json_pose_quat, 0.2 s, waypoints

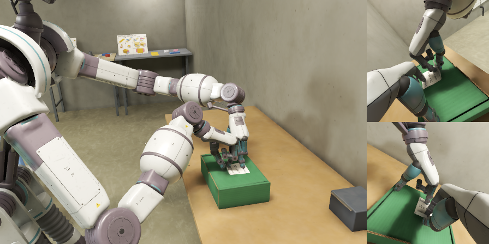R 672 -25 108, 10 1 -100, 99 -13 9, 0, tips 22 47 153, 25 66 155, 9 55 81. L 737 45 97, 1 2 -100, -2 100 2, 70, tips 21 2 155, 21 -123 155, 9 -54 89. Base. Camera 386 -996 666, 13 93 -36, 99 -16 -5
{"right": {"position": [0.672, -0.025, 0.108], "rotation": [0.028, 0.752, 0.657, 0.040], "gripper": 0.000, "thumb": [0.022, 0.047, 0.153], "index": [0.025, 0.066, 0.155], "middle": [0.009, 0.055, 0.081]}, "left": {"position": [0.737, 0.045, 0.097], "rotation": [0.005, -0.010, 1.000, 0.010], "gripper": 0.070, "thumb": [0.021, 0.002, 0.155], "index": [0.021, -0.123, 0.155], "middle": [0.009, -0.054, 0.089]}, "base": [0.000, 0.000, 0.000]}

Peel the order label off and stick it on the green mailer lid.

{"right": {"position": [0.667, -0.026, 0.108], "rotation": [0.004, 0.738, 0.674, 0.028], "thumb": [0.022, 0.044, 0.153], "index": [0.025, 0.069, 0.155]}, "left": {"position": [0.737, 0.046, 0.090], "rotation": [0.003, -0.011, 1.000, 0.022], "gripper": 0.069, "thumb": [0.021, 0.004, 0.155], "index": [0.021, -0.119, 0.156], "middle": [0.009, -0.054, 0.085]}}
